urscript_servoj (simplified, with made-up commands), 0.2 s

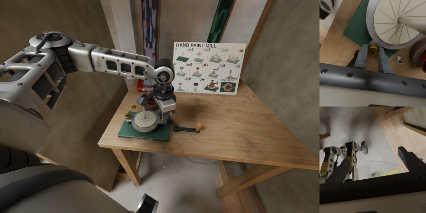R joints 18 130 -22 131 121 -67 20, 269 -380 155, 0 0 -100, 0 -100 0, 110. L joints 100 43 -104 113 -86 80 -156, 399 152 66, 1 0 -100, 71 71 0, 23. Torso joints 371. Base. Head 25 42. Camera 116 35 411, 67 31 -67, 42 -91 0
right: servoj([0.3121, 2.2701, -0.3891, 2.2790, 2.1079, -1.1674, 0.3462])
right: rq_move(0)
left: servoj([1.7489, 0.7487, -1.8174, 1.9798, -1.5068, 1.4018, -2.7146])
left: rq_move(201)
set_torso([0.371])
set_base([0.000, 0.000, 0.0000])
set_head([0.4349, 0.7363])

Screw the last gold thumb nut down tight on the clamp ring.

left: rq_move(174)
set_base([0.000, 0.000, -0.0002])
set_head([0.4339, 0.7359])
